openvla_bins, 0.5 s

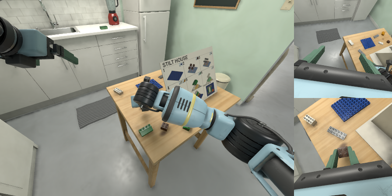R -19 31 571, -8 19 98, 99 -11 10, 30. L -288 -116 343, -4 1 100, 100 -5 4, 110. Base. Camera 478, 0 -74 -67

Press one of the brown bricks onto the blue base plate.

128 128 128 128 128 128 50 128 128 128 128 128 128 255 149 196 104
